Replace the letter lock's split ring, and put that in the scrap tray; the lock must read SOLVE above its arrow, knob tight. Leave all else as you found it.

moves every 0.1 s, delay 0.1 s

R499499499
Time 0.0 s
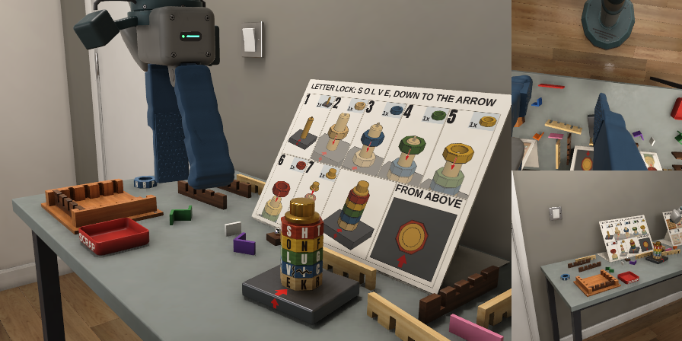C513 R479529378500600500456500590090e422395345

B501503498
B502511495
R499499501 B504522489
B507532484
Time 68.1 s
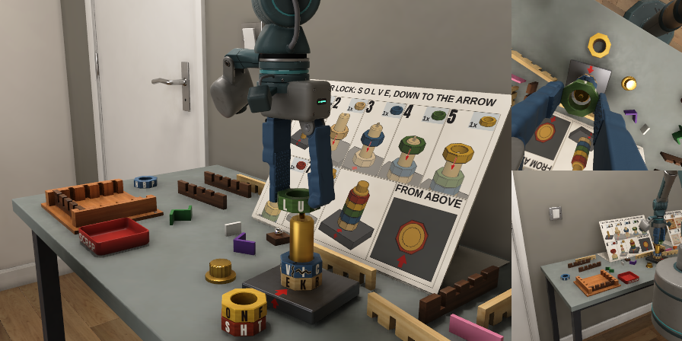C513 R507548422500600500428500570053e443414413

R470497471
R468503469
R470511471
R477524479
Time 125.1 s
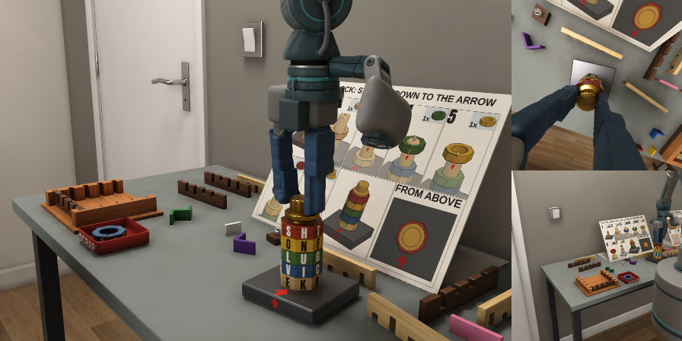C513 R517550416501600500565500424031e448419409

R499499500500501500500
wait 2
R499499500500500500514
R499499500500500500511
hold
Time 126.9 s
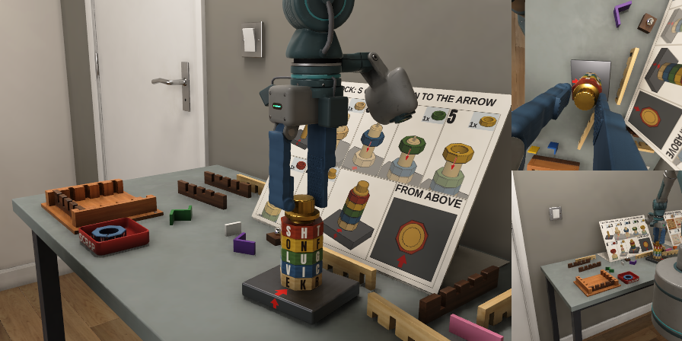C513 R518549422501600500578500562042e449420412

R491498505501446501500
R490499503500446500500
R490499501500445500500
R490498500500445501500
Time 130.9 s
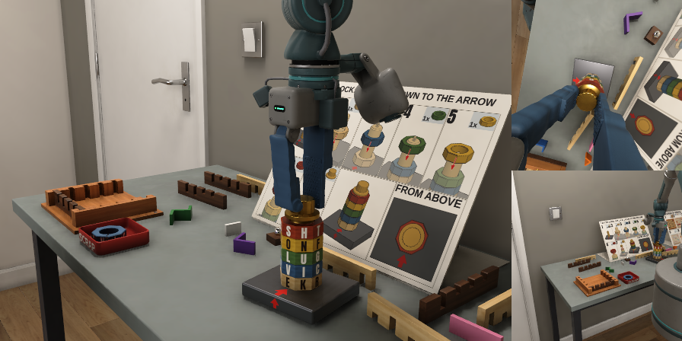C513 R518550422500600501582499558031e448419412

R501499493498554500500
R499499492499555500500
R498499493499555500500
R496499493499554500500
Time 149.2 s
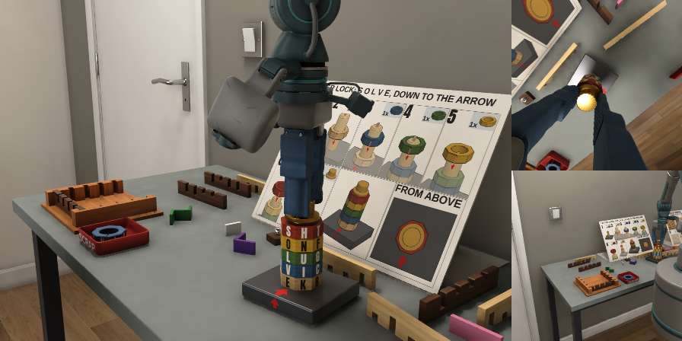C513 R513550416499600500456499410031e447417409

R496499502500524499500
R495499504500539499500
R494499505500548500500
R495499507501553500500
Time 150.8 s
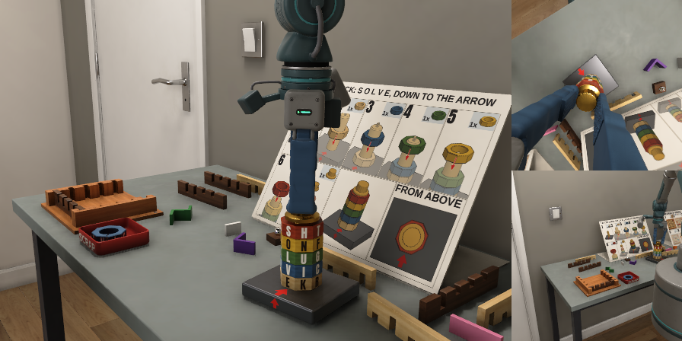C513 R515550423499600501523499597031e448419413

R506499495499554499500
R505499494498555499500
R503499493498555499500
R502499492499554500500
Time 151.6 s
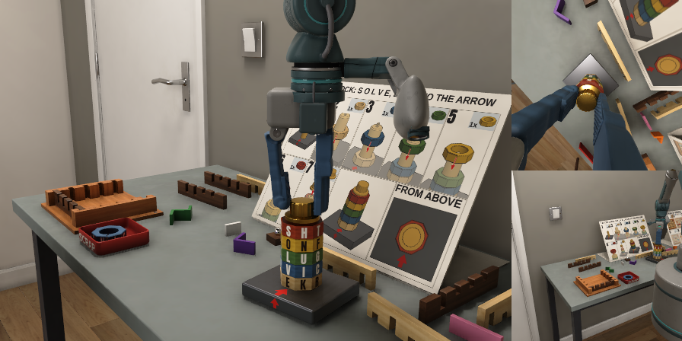C513 R518550418501600500595500469031e449420410

R495499494499544500500
R496499496499531500500
R497499498499514500500
hold
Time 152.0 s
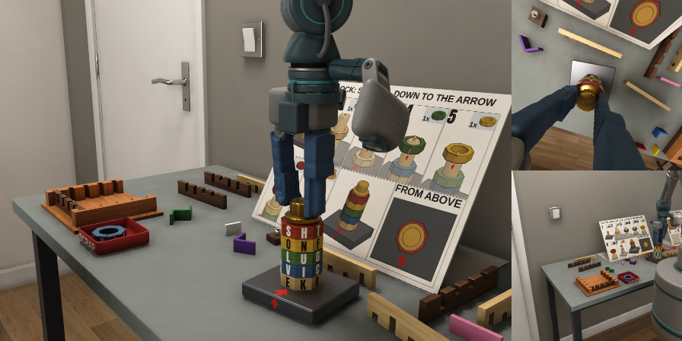C513 R517550416501600500563500423031e448419409

R498499499500500500500
hold
hold
R498499499500499500514
R498499500500499500511
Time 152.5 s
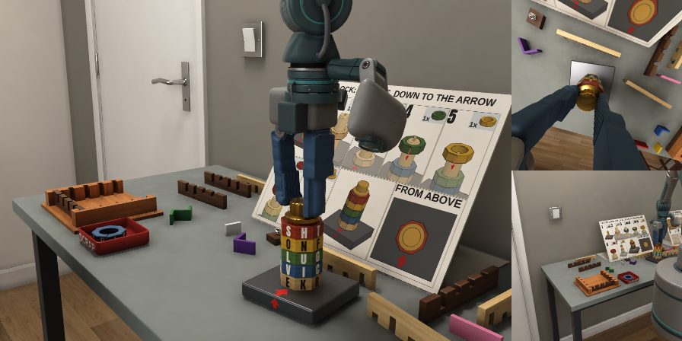C513 R517550416501600500563499422031e448419409

hold
R499499500500500500500
R501498500500492500500
R504498501500476500500
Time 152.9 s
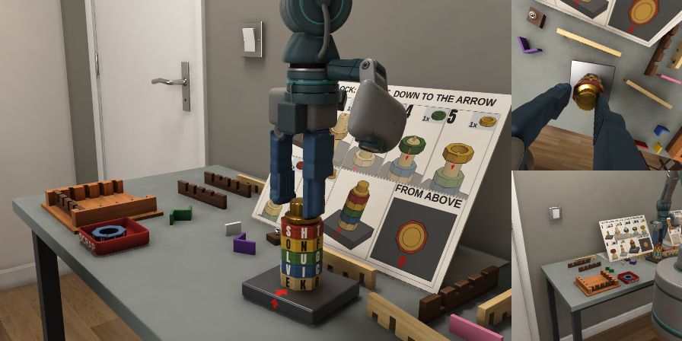C513 R517551416500600500564500423042e448419409

R505498503500461500500
R504499506500451500500
R502499509500447500500
R500498510500445500500
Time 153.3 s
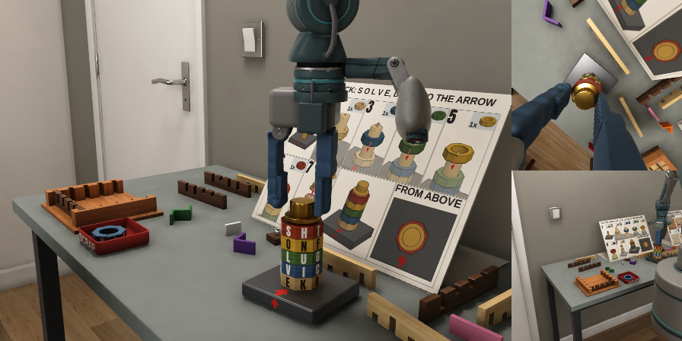C513 R519550418500600500597500474042e449420410

R498498509500445500500
R496498509500445500500
R495499508500445500500
R493499507501446500500
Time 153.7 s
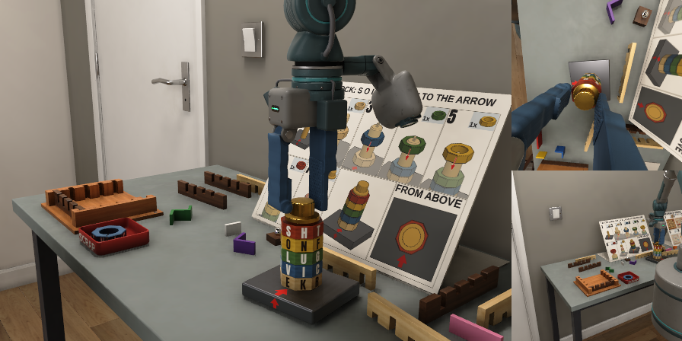C513 R518550422501600500584500554042e449420412

R492499505501446501500
R491499504500445501500
R490499502500445500500
R490498500500445500500
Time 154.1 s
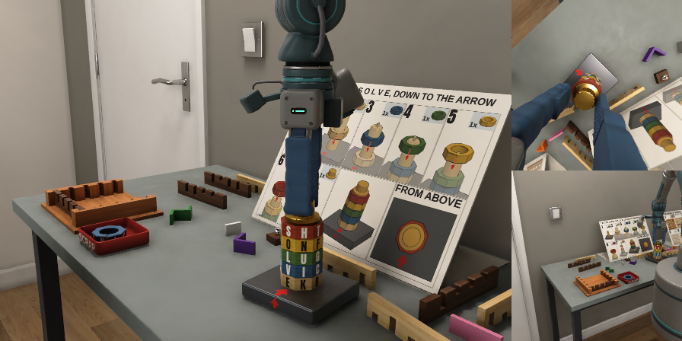C513 R515550424500600500517500599042e448419413

R490498498500446501500
R491499497500446501500
R491499495500445501500
R492499493500445501500
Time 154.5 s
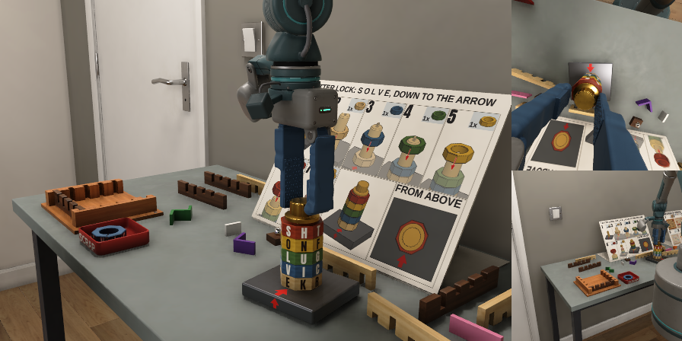C513 R511550423500600500439500579042e446417413

R494499492500445501500
R496499491500445501500
R498498491500446501500
R500498490500446500500
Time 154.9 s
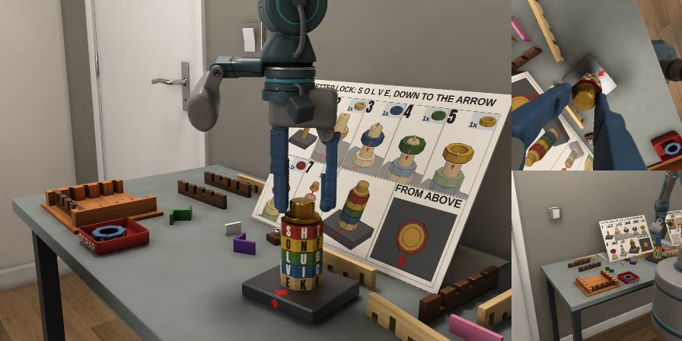C513 R510550420499600500400499508042e445416411

R501499491500445500500
R503499492500445500500
R505499494499449500500
R506499497499456500500
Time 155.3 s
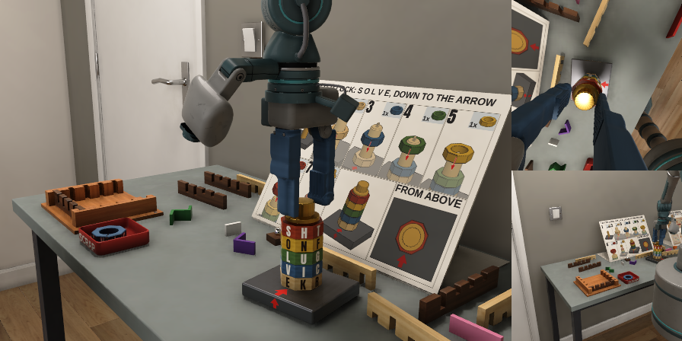C513 R511550416500600500426500432042e446416409

R504500500500469500460
R502499500500486500460
R499499500500497500460
hold
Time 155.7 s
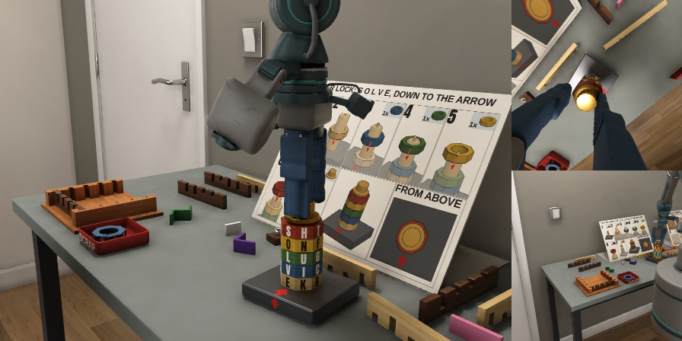C513 R513550416499600500456500410036e447417409

R498499500500500500469
hold
R497499501500509500500
R496499502500523500500
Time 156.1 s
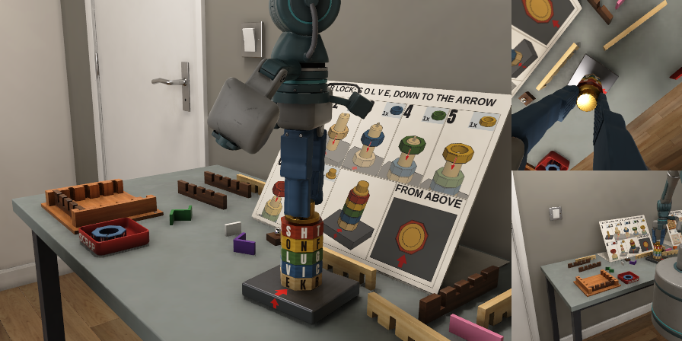C513 R513550416499600500455499411031e447417409

R495499503500537499500
R494500505500547499500
R495500506500551500500
R496500507501552500500
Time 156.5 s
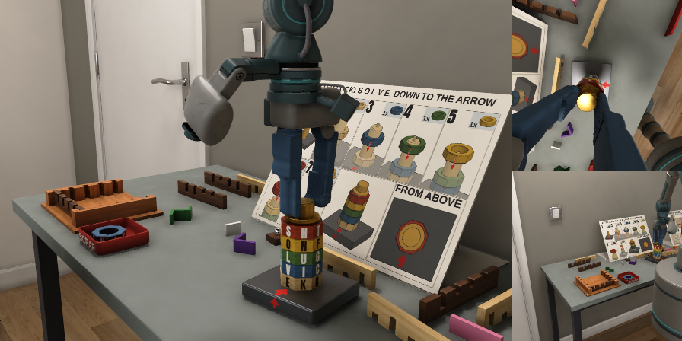C513 R511550417500600499412499452031e446417410

R498500507501549500500
R499500507501543499500
R500500506501536499500
R500500505501531499500
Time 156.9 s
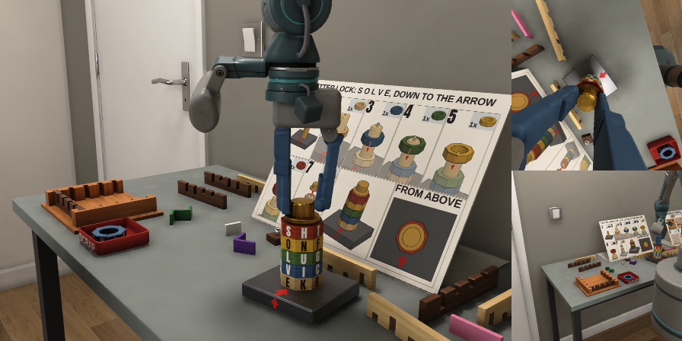C513 R510551420499600499402499518031e446417411

R501500504501527499500
R501500503500523500500
R501500502500516500500
hold
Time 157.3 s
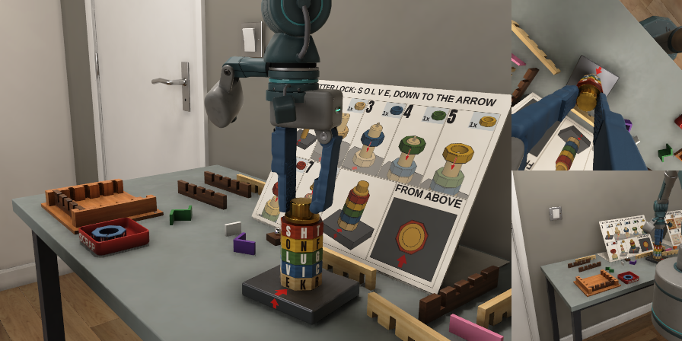C513 R511551421499600500415500552031e446417412

hold
hold
R499500499500501499515
hold
hold
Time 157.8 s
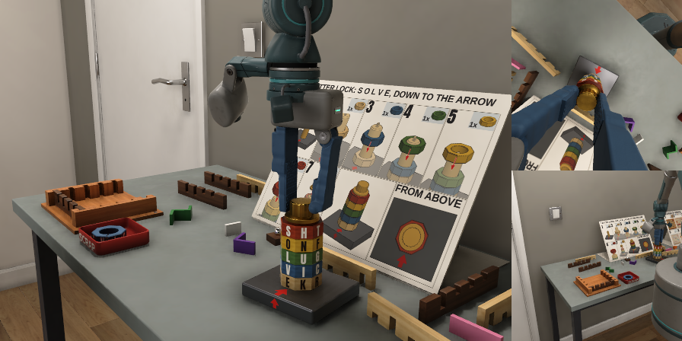C513 R511551422499600500416500554031e446417412

hold
hold
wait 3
R498497501
R497494501
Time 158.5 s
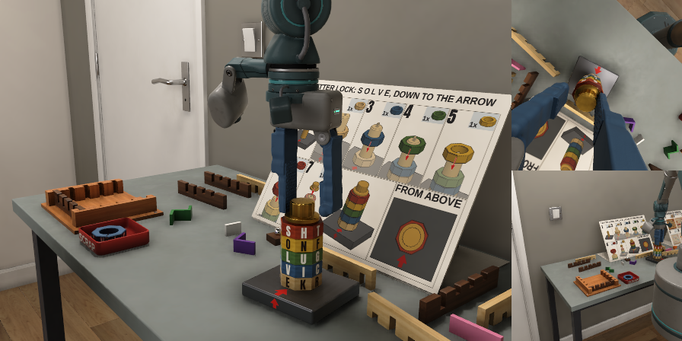C513 R511551421500600500416500555046e446417412

R497486501
R497477500500500500504
R495467495
R490462489500500500516
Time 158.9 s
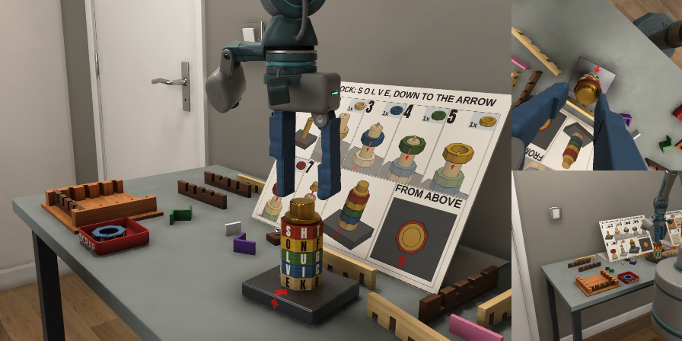C513 R510544422500600500417500555046e443414412

R482466478
R474474468500500501513
R471479464
R472481465500500501506
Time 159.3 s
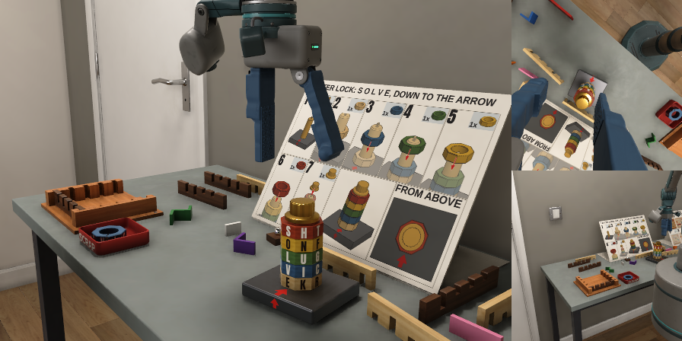C513 R502531411500600500416500555075e432404407

R477485473
R484490482
R492495491
hold
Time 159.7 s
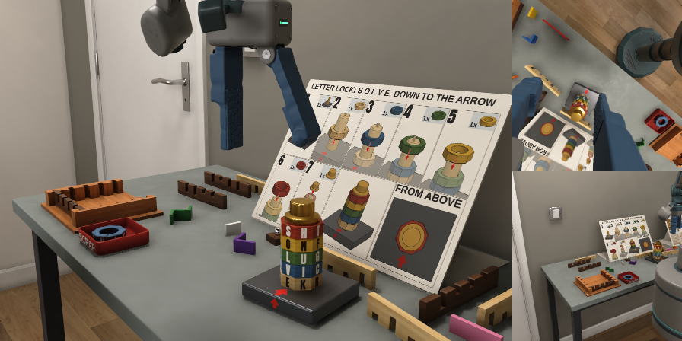C513 R493525401500600501416499555080e423398401

hold
hold
hold
hold
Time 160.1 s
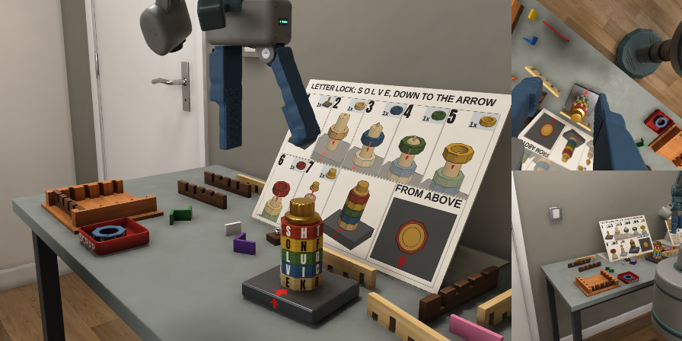C513 R493525400499600500416499555080e422397401

hold
hold
hold
hold
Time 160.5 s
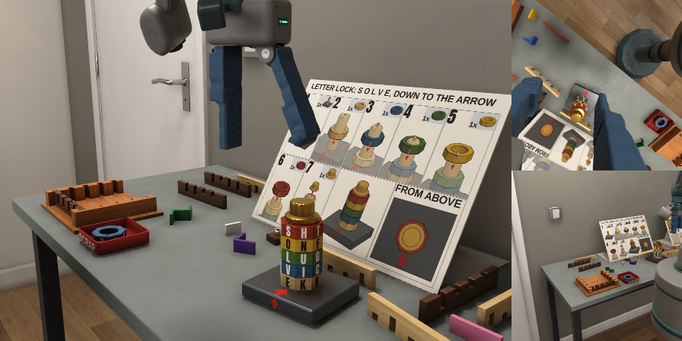C513 R493525400499600500416499555080e422397401

hold
